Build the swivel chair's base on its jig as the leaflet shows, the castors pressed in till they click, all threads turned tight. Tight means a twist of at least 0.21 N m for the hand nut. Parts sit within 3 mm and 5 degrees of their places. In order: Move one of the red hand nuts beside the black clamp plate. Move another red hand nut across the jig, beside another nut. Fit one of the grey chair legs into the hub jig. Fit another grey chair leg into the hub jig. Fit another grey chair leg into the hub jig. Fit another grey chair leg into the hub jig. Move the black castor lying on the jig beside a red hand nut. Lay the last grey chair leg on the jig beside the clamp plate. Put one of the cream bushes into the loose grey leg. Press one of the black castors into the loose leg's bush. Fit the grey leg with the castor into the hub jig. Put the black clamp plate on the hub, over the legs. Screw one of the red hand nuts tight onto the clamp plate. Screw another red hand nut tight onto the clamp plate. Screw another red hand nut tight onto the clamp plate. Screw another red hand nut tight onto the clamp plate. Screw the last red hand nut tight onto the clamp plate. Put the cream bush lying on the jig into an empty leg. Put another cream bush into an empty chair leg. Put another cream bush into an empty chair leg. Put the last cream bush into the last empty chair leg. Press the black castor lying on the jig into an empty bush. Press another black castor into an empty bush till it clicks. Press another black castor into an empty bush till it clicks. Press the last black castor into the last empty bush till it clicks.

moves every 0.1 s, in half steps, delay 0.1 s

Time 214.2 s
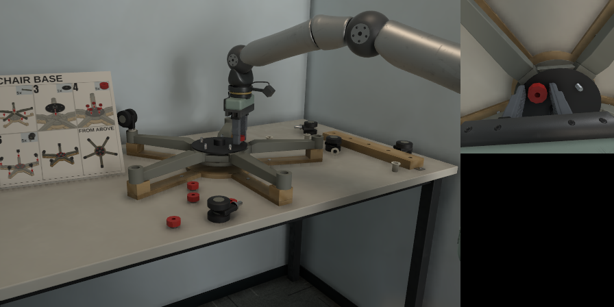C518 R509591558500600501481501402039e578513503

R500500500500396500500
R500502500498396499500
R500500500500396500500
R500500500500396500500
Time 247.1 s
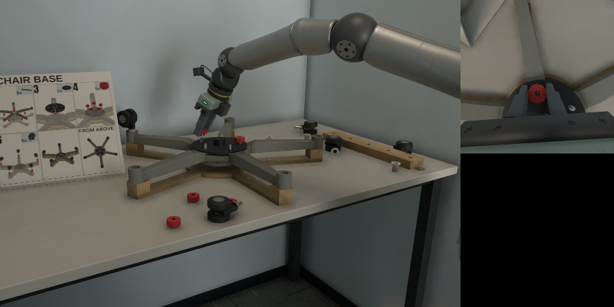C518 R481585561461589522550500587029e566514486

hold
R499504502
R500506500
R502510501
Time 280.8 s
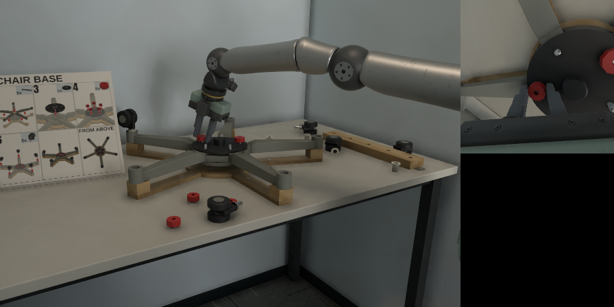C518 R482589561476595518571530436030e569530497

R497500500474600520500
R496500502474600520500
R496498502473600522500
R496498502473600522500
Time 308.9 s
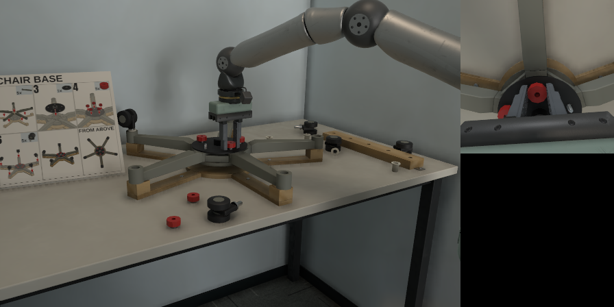C518 R502591542500600500410500456029e573507492

R498498499500606500500
R498498499500606500500
R498498499500604500500
R498498499498604499500
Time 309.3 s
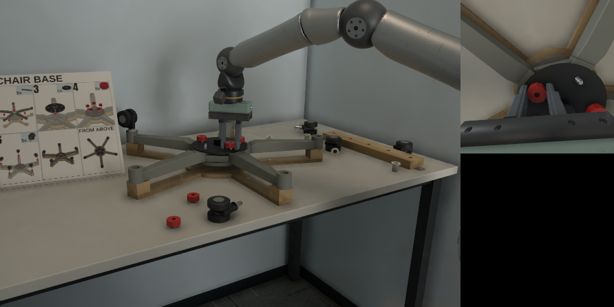C518 R502591542500600500410500544029e570507488

R498498499498604499500
R498498499500604500500
R498498499500604500500
R498498499500606500500
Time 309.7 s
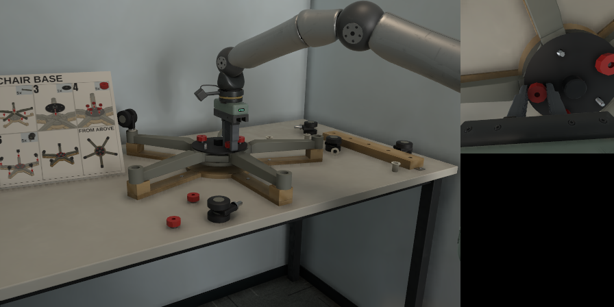C518 R502591542500600500470500595029e568508485

R498498499500604500500
R498498499500604500500
R498498499498580499500
R498498499498538499500
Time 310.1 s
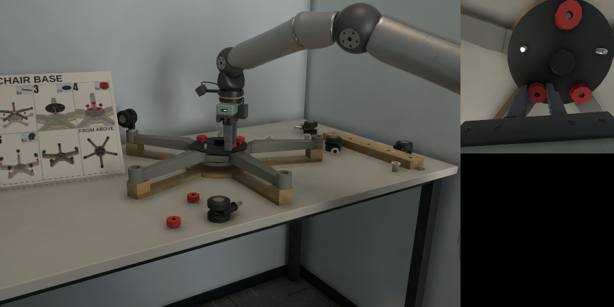C518 R502591542500600500546500589029e566510482

R498498499500510500500
hold
hold
R498498499500498500510
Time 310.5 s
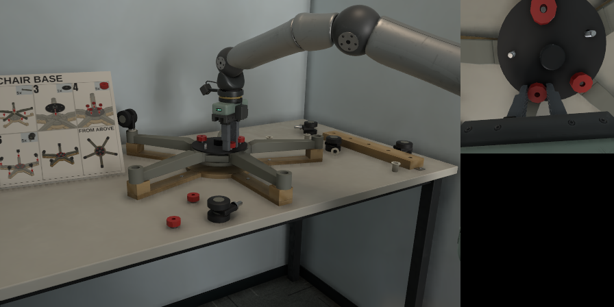C518 R502591542500600500554500584029e566510482

hold
hold
hold
R500500500500476500500
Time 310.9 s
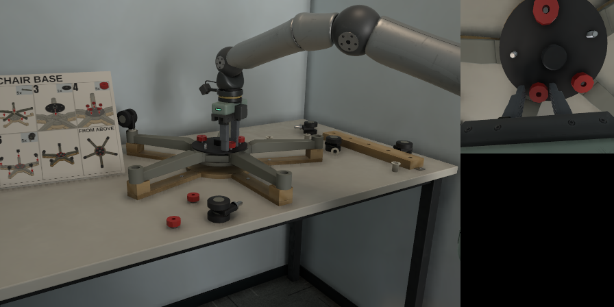C518 R502591542500600500554500584039e566510482

R500500500500430500500
R502500501500400500500
R502500501500392500500
R500500500500392500500
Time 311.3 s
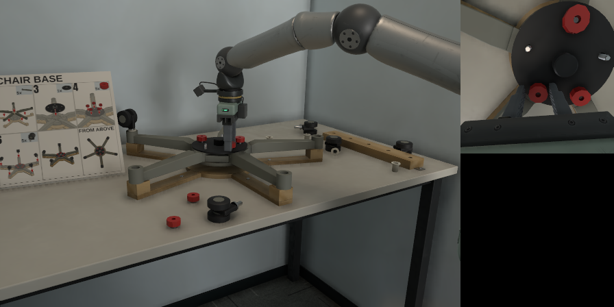C518 R502591542500600500501500600039e567509484

R500500500499392502500
R500500500499392502500
R500500500500392500500
R500500500500392500500
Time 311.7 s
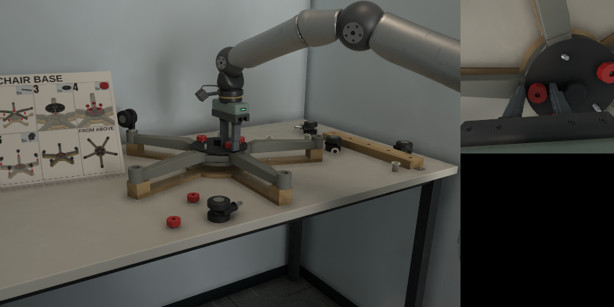C518 R502591542500600500426500568039e570508487

R500500500500392500500
R500500500500392500500
R500500500500392500500
R502500501499392502500
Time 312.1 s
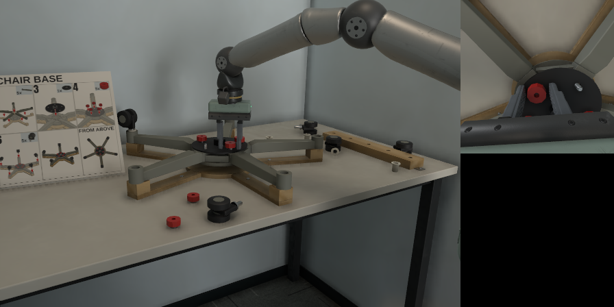C518 R502591542500600500400500501039e571507490

R500500500499392502500
R500500500500392500500
R500500500500392500500
R500500500500390500500
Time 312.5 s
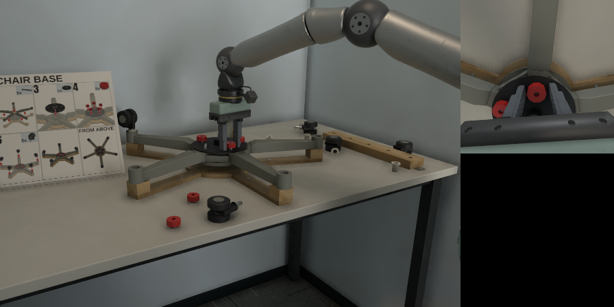C518 R502591542500600500440500420039e575507495

R500500500500390500500
R498500499500392500500
R500500500500392500500
R500500500500392500500
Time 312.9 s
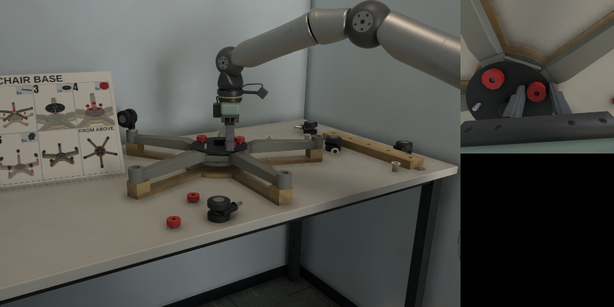C518 R502591542500600499520499402039e577508498

R500500500500392500500
R500500500500392503500
R500500500500392503500
R502500501500418500500
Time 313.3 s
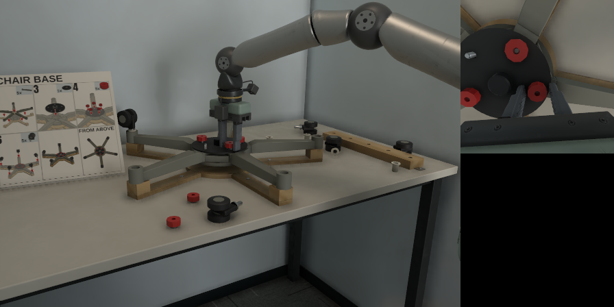C518 R502591542500600500586500449039e579508501

R500500500500462500500
R500500500500490500500
hold
R498500499500500500461
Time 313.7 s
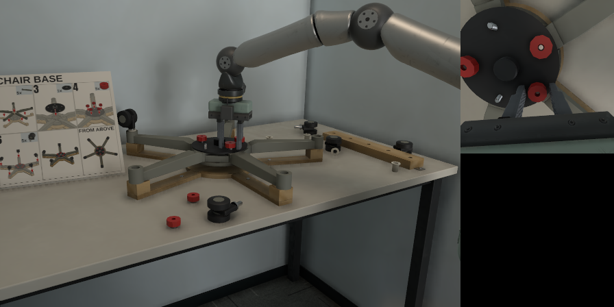C518 R502591542500600500597500475039e579509502

hold
hold
hold
R500500500500526500500
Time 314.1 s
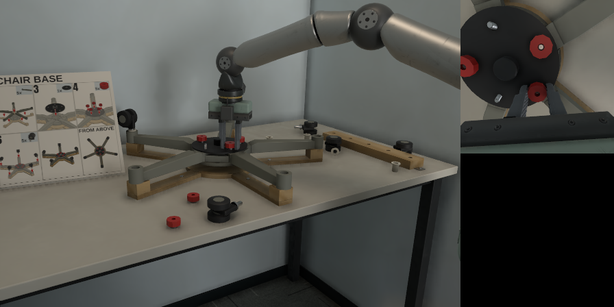C518 R502591542500600500597500475029e579509502

R500500500500570500500
R500500500500600500500
R500500500500608500500
R500500500500608500500
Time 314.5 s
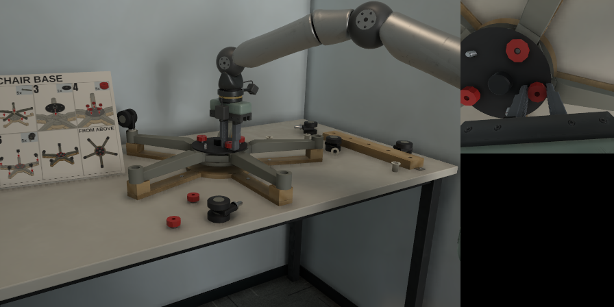C518 R502591542500600500561500420029e578507499

R500500500501608498500
R500500500500608497500
R500500500498608499500
R501500498500608500500
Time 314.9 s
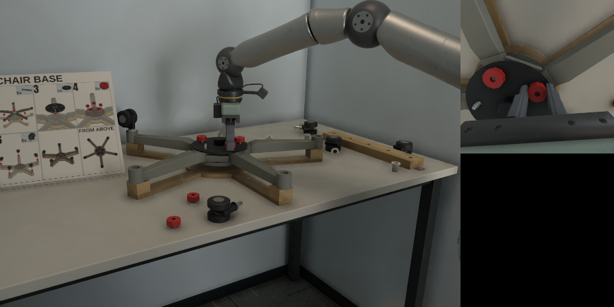C518 R502591542500600500482500402029e575507496

R500500497500610500500
R500498497500610500500
R500498497498608499500
R500498497498608499500
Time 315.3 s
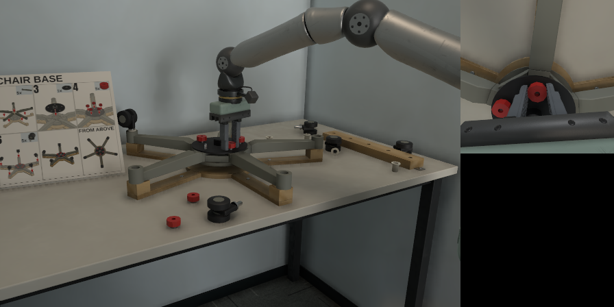C518 R502591543500600500415500448029e573507492

R500498497500608500500
R500498497500608500500
R498498496500610500500
R498498496500608500500
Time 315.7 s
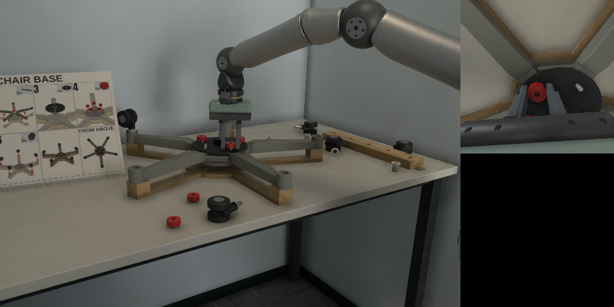C518 R502591543500600500404500529029e570507489

R498498496500608500500
R497498497500608500500
R497498497498608499500
R497498497500608500500
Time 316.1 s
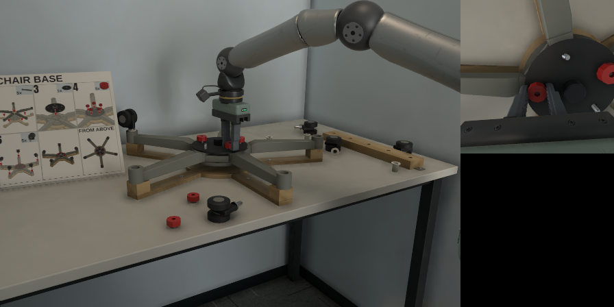C518 R502591543500600500457500590029e568508485

R497498497500608500500
R497498497500608500500
R497498497500608500500
R497498497500584500500
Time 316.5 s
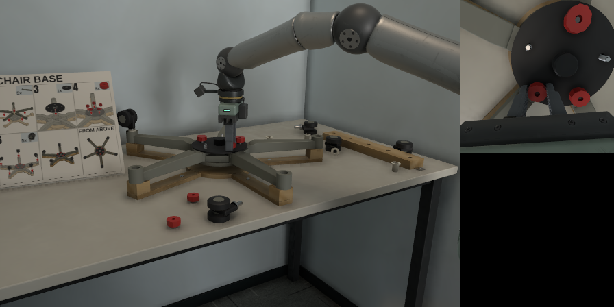C518 R502591542500600500529500596029e566509483

R496498499500540500500
hold
hold
R496498499500498500510
